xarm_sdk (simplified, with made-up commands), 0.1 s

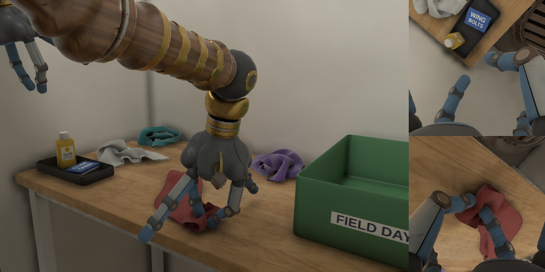R 347 -167 23, 6 20 -98, 25 94 21, 13, tips 0 -16 179, 146 0 157, 1 17 179, -142 0 161. L 319 300 257, 26 0 -97, -17 -98 -4, 41, tips 0 30 179, 146 0 158, 0 -30 179, -144 0 160. Base. Camera -181 -481 339, 83 50 -25, 52 -86 0
right.set_servo_cartesian([346.9, -166.5, 23.0, 167.7, 0.3, 165.0])
right.set_gripper_position(58)
right.move_thumb(0.0, -15.9, 178.9)
right.move_index(146.3, 0.0, 157.3)
right.move_middle(0.9, 17.0, 179.1)
right.move_ring(-142.2, 0.0, 161.0)
left.set_servo_cartesian([318.8, 300.5, 256.9, -177.5, -14.7, -10.5])
left.set_gripper_position(177)
left.move_thumb(0.0, 30.0, 178.7)
left.move_index(145.8, 0.1, 157.5)
left.move_middle(-0.1, -30.2, 178.9)
left.move_ring(-143.6, 0.0, 159.7)
base.move(0.0, 0.0, 0.0)

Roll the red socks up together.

right.set_servo_cartesian([346.9, -163.9, 20.9, 167.9, 0.2, 165.0])
right.set_gripper_position(36)
right.move_thumb(0.0, -10.9, 178.9)
right.move_index(145.4, 0.0, 157.2)
right.move_middle(0.0, 18.0, 179.1)
right.move_ring(-146.0, 0.0, 157.5)
left.set_servo_cartesian([319.0, 300.3, 256.9, -177.5, -14.7, -10.5])
left.set_gripper_position(176)
left.move_thumb(0.0, 30.2, 178.8)
left.move_index(145.8, 0.1, 157.6)
left.move_middle(-0.1, -30.4, 178.9)
left.move_ring(-146.9, 0.0, 156.5)
base.move(0.0, 0.2, 0.0)
